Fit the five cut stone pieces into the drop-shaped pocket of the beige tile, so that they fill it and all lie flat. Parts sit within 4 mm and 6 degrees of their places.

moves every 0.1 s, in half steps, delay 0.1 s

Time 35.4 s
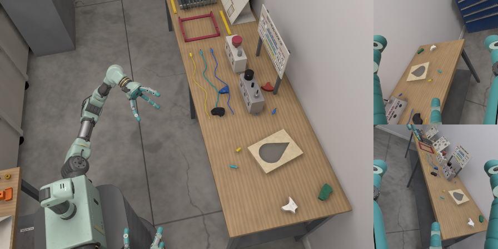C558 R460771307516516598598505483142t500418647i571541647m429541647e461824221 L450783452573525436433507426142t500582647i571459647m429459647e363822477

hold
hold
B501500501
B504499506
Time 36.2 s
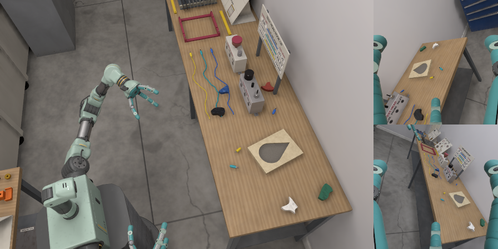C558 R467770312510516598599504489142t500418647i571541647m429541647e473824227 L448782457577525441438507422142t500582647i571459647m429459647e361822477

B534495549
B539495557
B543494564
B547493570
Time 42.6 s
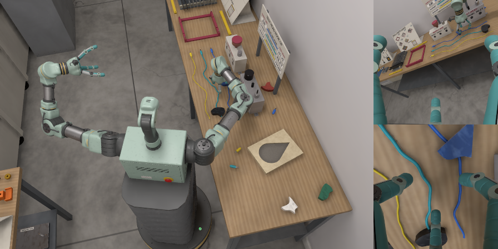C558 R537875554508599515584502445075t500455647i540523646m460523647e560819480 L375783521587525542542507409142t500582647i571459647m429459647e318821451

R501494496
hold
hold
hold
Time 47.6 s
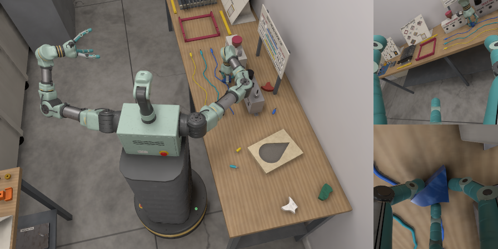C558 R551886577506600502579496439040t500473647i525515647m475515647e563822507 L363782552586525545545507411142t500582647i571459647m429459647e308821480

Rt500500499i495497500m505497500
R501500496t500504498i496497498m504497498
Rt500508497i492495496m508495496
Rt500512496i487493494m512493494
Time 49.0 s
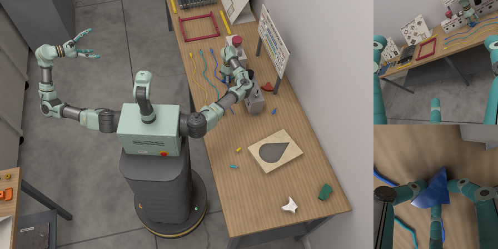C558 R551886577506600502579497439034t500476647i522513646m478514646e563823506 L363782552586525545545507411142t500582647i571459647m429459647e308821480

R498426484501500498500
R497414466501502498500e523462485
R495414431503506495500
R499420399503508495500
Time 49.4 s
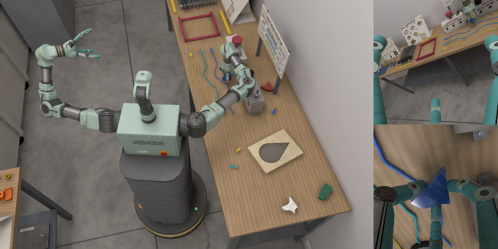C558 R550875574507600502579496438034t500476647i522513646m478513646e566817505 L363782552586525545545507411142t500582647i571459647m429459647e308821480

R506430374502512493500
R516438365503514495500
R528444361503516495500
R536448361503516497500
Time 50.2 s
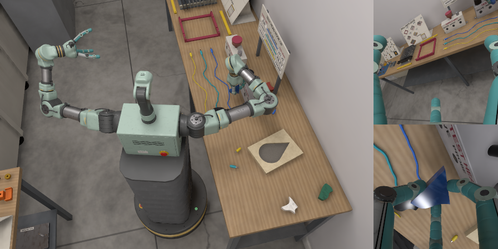C558 R560855530513599505567495426034t500475647i522513646m478513646e588808470 L364782552586525545545507411142t500582647i571459647m429459647e308822480

R573476368501520502500
R578484368501520502500
R583496373501520502500
R588506376501520502500
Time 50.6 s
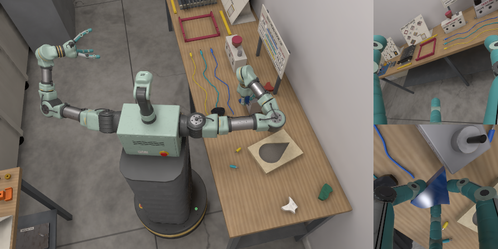C558 R572852507513599505557497418034t500475647i522513646m478513646e593807444 L364782552586525545545507411142t500582647i571459647m429459647e308822480

R591520381499520502500
R594530383497520505500
R595538386497520505500e469504380
R596542390497518505500
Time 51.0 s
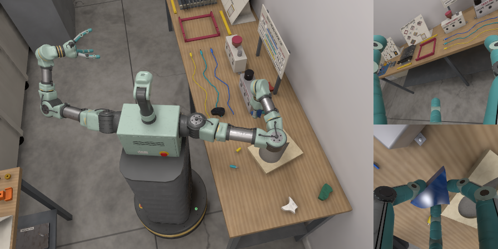C558 R588855486511599503547498412034t500475647i522513646m478513646e590806418 L364782552586525545545507411142t500582647i571459647m429459647e308822481

R597546394497518505500
R597550394497518505500i490491495
R598552396497520503500e472510437
R594554397497520503500e476512451
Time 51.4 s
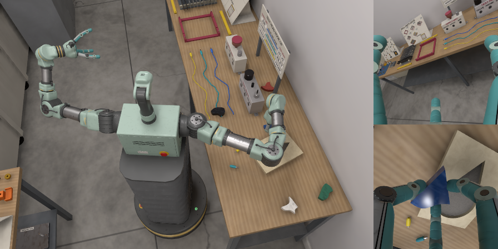C558 R605864468508600501537498407035t500475647i522513646m478513646e584807401 L364782552586525545545507411142t500582647i571459647m429459647e308821481

R588554407497518503500e480518466
R575552419497514503500
R551550446
R527544470
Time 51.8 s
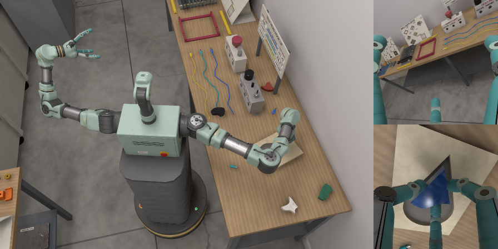C558 R619874453505600498528497404035t500475647i522513646m478513646e580810394 L364782552586525545545507411142t500582647i571459647m429459647e309822481

R509528489499502498500
R501512496
hold
hold
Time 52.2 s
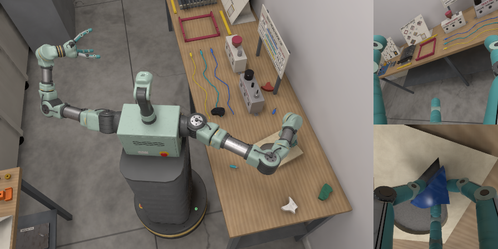C558 R622879451506600498526496404035t500475647i522513646m478513646e580811394 L364782552586525545545507411142t500582647i571459647m429459647e309822481

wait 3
R498496499m510490495
hold
hold
R498496499
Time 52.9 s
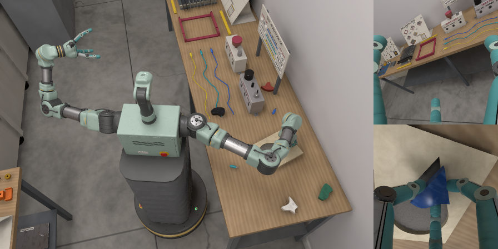C558 R621879451506600498526496404035t500475647i522512646m478512646e580811393 L364782552586525545545507411142t500582647i571459647m429459647e309822481

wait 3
R500498500
R499500504502500501500
R500502508
R501504510501498504500
R500504508
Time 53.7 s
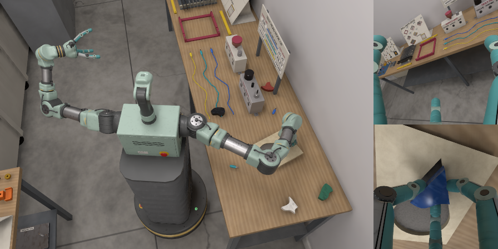C558 R621879452505600498526497404035t500475647i522512646m478512646e580812394 L364782552586525545545507411142t500582647i571459647m429459647e309822481

R499504504
R498502501
R499502498
R499502498
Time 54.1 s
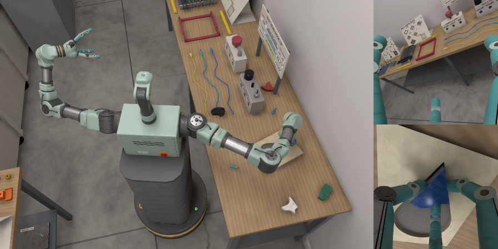C558 R621881453504600498527497404035t500475647i522512646m478512646e581812395 L364782552586525545545507411142t500582647i571459647m429459647e309822481

R499504498
R500504500
R502502501
R505500503
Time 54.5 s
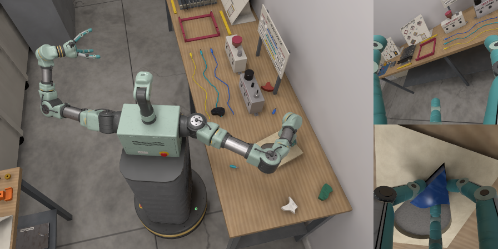C558 R622882453504600498527497404035t500475647i522512646m478512646e581812396 L364782552586525545545507411142t500582647i571459647m429459647e309822481

R505500503
R504500501
hold
hold
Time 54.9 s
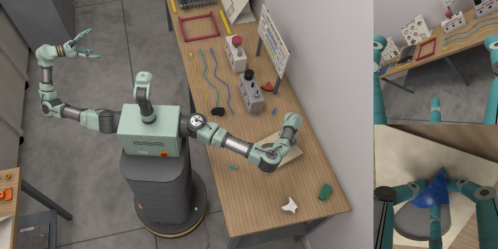C558 R622882453504600498527497404035t500475647i522513646m477513646e581812397 L364782552586525545545507411142t500582647i571459647m429459647e309822481

hold
Rt500509497i493494497m507493497
Rt500503499i498498499m502498499
Rt500499500i501500500m499500500
Rt500498500i502501500m498501500
Rt500497500i503501500m497501500
Rt500496500i504502500m497502500
Rt500486499i510506500m490506500
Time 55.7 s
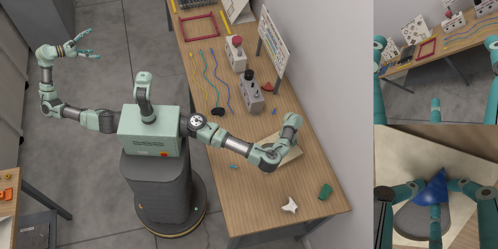C558 R623882453504600498527497404040t500473647i524514646m475514647e581812397 L364782552586525545545507411142t500582647i571459647m429459647e309822481

Rt500476499i516510500m484510500
Rt500477499i517510500m484510500
Rt500488500
Rt500498500i506503500
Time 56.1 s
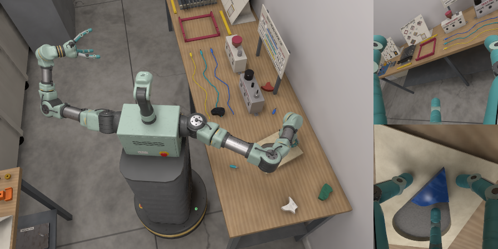C558 R623882453504600498527497404076t500451646i539522647m461522647e581812397 L364782552586525545545507411142t500582647i571459647m429459647e309822481

hold
R499496498
R499478498e500500500
R498458501502502499500
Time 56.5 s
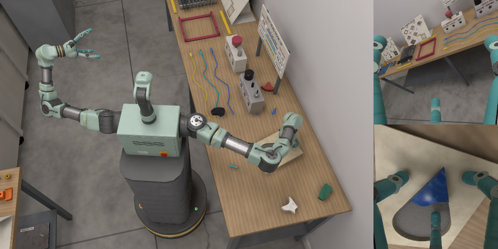C558 R623882453504600498527497404086t500449646i544525647m456525647e581812397 L364782552586525545545507411142t500582647i571459647m429459647e309822481

R496436509504510499500
R492422523508520498500
R484414546514540498500e504490507
R475408567520558497500e509504516
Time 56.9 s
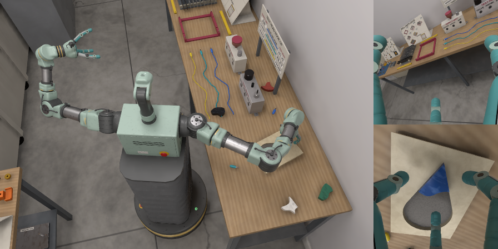C558 R622872456505600501520500402086t500449646i544525647m456526647e581810396 L364782552586525545545507411142t500582647i571459647m429459647e309822481

R470408585524574497500e514514527
R467406596529582500500e519514538
R464406603532584502500e522516548
R463406606532586504500
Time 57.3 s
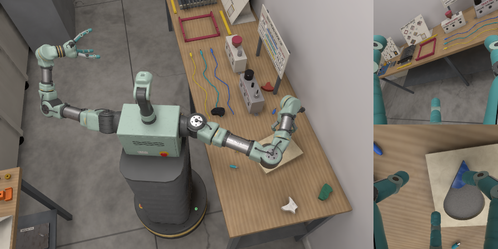C558 R617856471509599512477514404086t500449646i544525647m456526647e583811400 L364782552586525545545507411142t500582647i571459647m429459647e309822481

R460408609532586504500
R460410611533584505500
R461416613533582507500
R461424613532578512500e525490599
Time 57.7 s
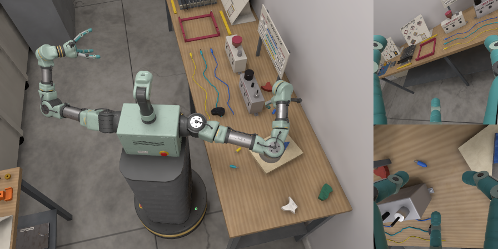C558 R611840491517595525434529431086t500449646i544525647m456526647e588812411 L364782552586525545545507411142t500582647i571459647m429459647e308821480

R463440612531576514500
R465452613529572515500
R469466612526570518500
R472476609524566520500
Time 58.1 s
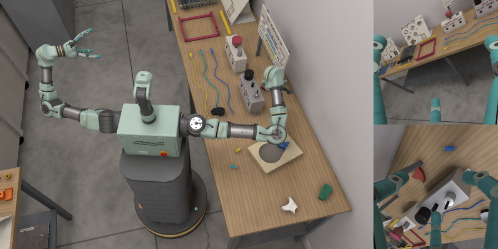C558 R605830511522592533409532472086t500449646i544525647m456526647e592810427 L364782552586525545545507411142t500582647i571459647m429459647e308822481

R476484592520556519500
R482488571516542514500
R488494541510524507500
hold
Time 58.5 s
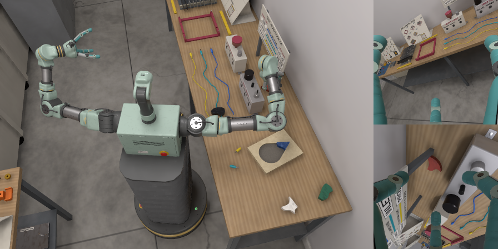C558 R601828527524591535403523506086t500449646i544525647m456526647e593805442 L364782552586525545545507411142t500582647i571459647m429459647e308821481

hold
R499496498
R499496498500500500500
hold
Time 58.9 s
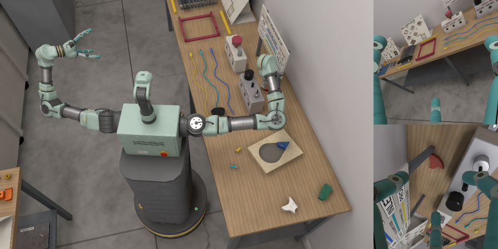C558 R601828528524590536403522508086t500449646i544525647m456526647e593804443 L364782552586525545545507411142t500582647i571459647m429459647e308821480

R499498498
R500498500
R498500515501502502500
R493504535501506504500
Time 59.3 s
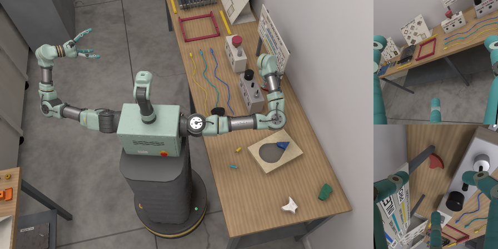C558 R601828528524590536403522509086t500449646i544525647m456526647e593804444 L364782552586525545545507411142t500582647i571459647m429459647e308821480

R489508563502510506500
R486512585502514508500
R484514600503516510500
R483516602503516510500
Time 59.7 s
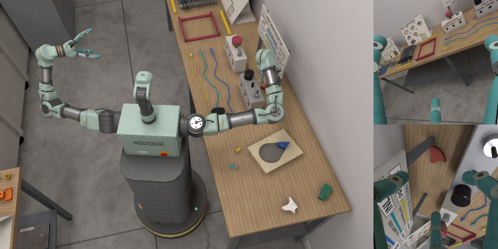C558 R599829540523591535403519515086t500449646i544525647m456526647e592802452 L364782552586525545545507411142t500582647i571459647m429459647e308821481

R482518599504516507500e476486594
R483518594504514507500e473488589
R484518592504514505500
R483520590504512505500
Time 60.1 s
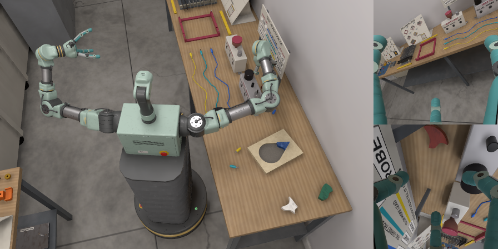C558 R596833559521592534404513525086t500449646i544525647m456526647e587800471 L364782552586525545545507411142t500582647i571459647m429459647e308821480

R485524587504510505500
R484526583505510505500
R486530577505508503500
R486532570504506501500
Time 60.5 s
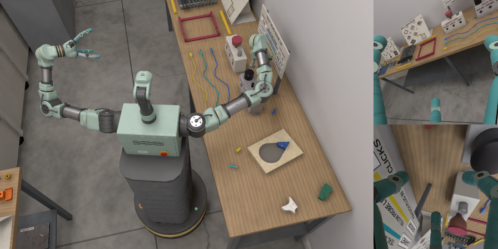C558 R593838573520592534405510530086t500449646i544525647m456526647e582800482 L364782552586525545545507411142t500582647i571459647m429459647e308821480

R487538564504502499500
R487546560505500496500
R488554555505498495500
R491560550504496493500
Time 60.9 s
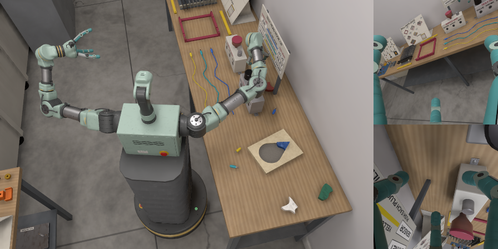C558 R591845584521591536406510532086t500449646i544525647m456526647e576803493 L364782552586525545545507411142t500582647i571459647m429459647e308821480

R494564545504492491500
R499568542503488489500
R508570535502484485500
R518568528501482483500
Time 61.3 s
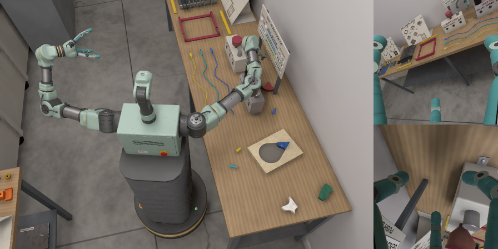C558 R590857593524589538405514527086t500449646i544525647m456526647e571809499 L363782552586525545545507411142t500582647i571459647m429459647e308821480

R532564518498478478500
R543556507493474475500
R551546488482472474500
R552534471476474473500
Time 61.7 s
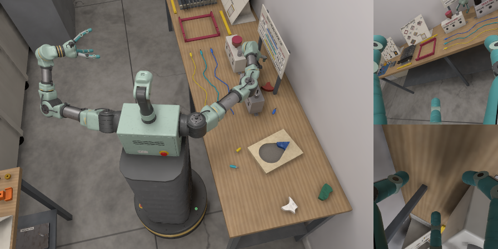C558 R596868597530587540405527514086t500449646i544525647m456526647e568815503 L364782552586525545545507411142t500582647i571459647m429459647e308821480

R545522454471482479500
R539514446471492485500
R532508437471502493500
R527506434474510497500
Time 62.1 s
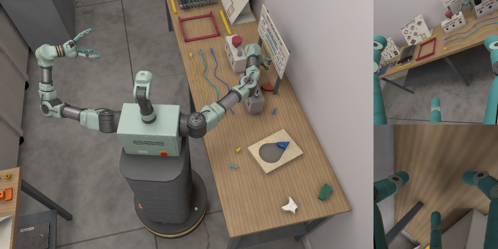C558 R605873588537589527408539498086t500449646i544525647m456526647e568815503 L364782552586525545545507411142t500582647i571459647m429459647e308821480

R525504435479512498500
R524506435482512497500
R524508437484512496500
R523510440489510497500
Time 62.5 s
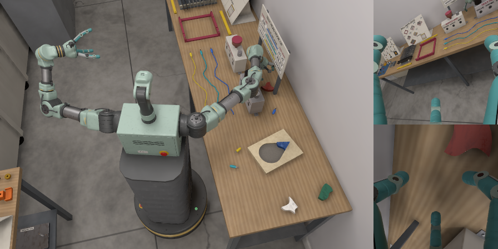C558 R609874577540591513409541500086t500449646i544525647m456526647e571814500 L364782552586525545545507411142t500582647i571459647m429459647e308821480

R524508444491508496500
R524508445493508496500
R523508448494506493500
R521510450496506493500
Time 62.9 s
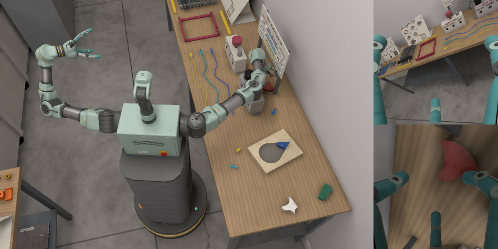C558 R614876567543590507410543502086t500449646i544525647m456526647e575814494 L364782552586525545545507411142t500582647i571459647m429459647e308821480

R520508453496502493500
R517508458496502495500
R512504470
hold
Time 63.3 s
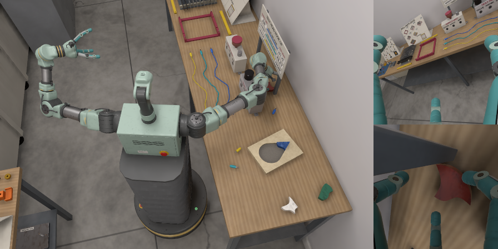C558 R617878561547588505412547502086t500449646i544525647m456526647e578814489 L364782552586525545545507411142t500582647i571459647m429459647e308821480

hold
hold
R502508499
R506518498
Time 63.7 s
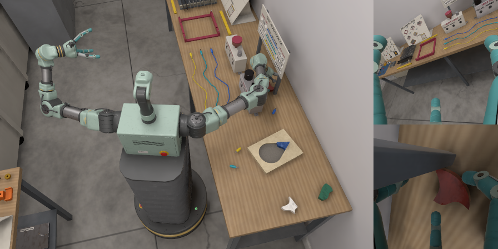C558 R617878560547588504412547502086t500449646i544525647m456526647e579814488 L364782552586525545545507411142t500582647i571459647m429459647e308821480

R508528498
R510526499
R506518498
hold
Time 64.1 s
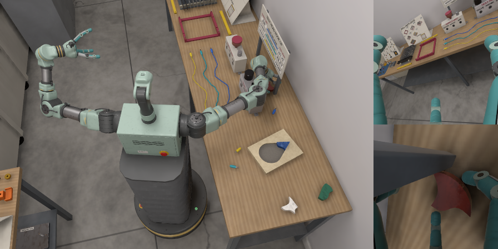C558 R618883560547588504412547503086t500449646i544525647m456526647e578816489 L364782552586525545545507411142t500582647i571459647m429459647e308821480

R499500498
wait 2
Ri494497500m506496500
Ri497499501m503498501
Ri497499501
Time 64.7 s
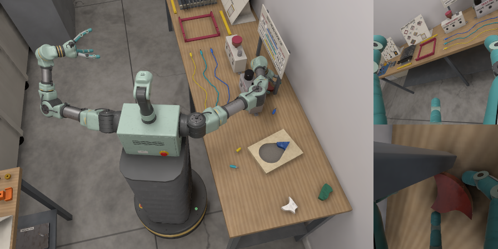C558 R619883560547588504412547503085t500449646i543525647m457525647e578817489 L364782552586525545545507411142t500582647i571459647m429459647e308821480

Ri497498501m503499501
Ri498498501m503498501
Ri498498501
Ri497499501m502498501
Ri497499501m503498501
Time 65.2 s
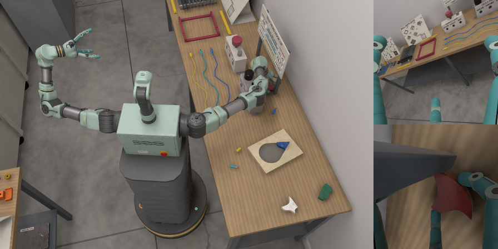C558 R619883560547588504412547502078t500449646i539522649m461522649e578817489 L364782552586525545545507411142t500582647i571459647m429459647e308821480

Ri497499501
Ri497499501m503499501
Ri497499501
Rm504500501
Ri497500501
Ri495498499m506499499
Ri493496499m507497499
